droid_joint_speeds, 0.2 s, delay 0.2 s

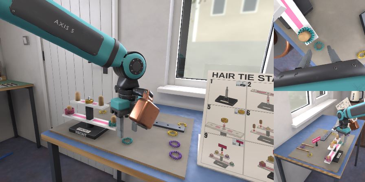R joints 37 2 113 0 64 78, 530 -348 812, 0 0 -100, 91 -42 0, 52. Camera 124 -531 1059, 91 35 -23, 36 -93 3

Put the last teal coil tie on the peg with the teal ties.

[0.00, 0.03, 0.05, 0.00, -0.07, 0.00, 0.52]
